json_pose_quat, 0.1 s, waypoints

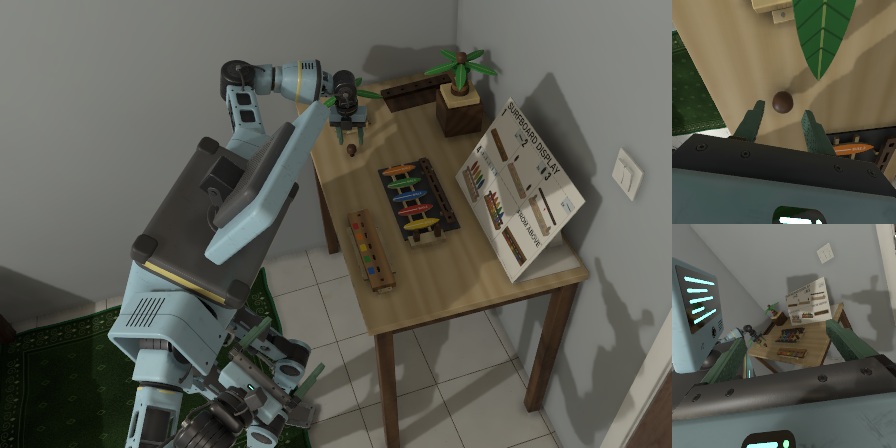R 361 -278 436, 33 94 -7, 86 -33 -39, 110. L 160 667 64, 1 0 -100, 99 14 1, 52. Base. Camera 695 -772 1379, -27 61 -74, 95 29 -10
{"right": {"position": [0.361, -0.278, 0.436], "rotation": [0.499, -0.668, -0.297, -0.465], "gripper": 0.110}, "left": {"position": [0.160, 0.667, 0.064], "rotation": [0.006, 0.656, 0.755, 0.003], "gripper": 0.052}, "base": [0.000, 0.000, 0.000]}

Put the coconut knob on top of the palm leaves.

{"right": {"position": [0.361, -0.277, 0.436], "rotation": [0.499, -0.669, -0.296, -0.464]}, "left": {"position": [0.159, 0.669, 0.050], "rotation": [0.006, 0.655, 0.756, 0.003]}}
